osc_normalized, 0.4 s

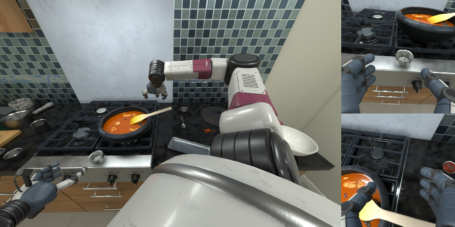R 544 -533 1149, 50 -39 -77, -62 -79 0, 82, tips 0 -51 145, 23 49 146, 0 49 147, -23 49 147. L 551 -33 1025, 53 -74 -42, -81 -58 1, 85, tips 0 52 145, 23 -51 147, 0 -51 147, -23 -51 147. Camera 93 -72 1459, 48 -67 -57, -81 -58 0

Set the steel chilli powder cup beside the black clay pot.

[-0.192, -0.489, -0.275, -0.001, 0.007, -0.036, -0.31, 0.000, 0.000, 0.000, 0.000, 0.000, 0.000, 0.000, 0.000, 0.000, 0.000, 0.000, 0.000, 0.080, -0.305, -0.061, -0.011, -0.006, 0.010, -0.37, 0.000, 0.000, 0.000, 0.000, 0.000, 0.000, 0.000, 0.000, 0.000, 0.000, 0.000, 0.000]
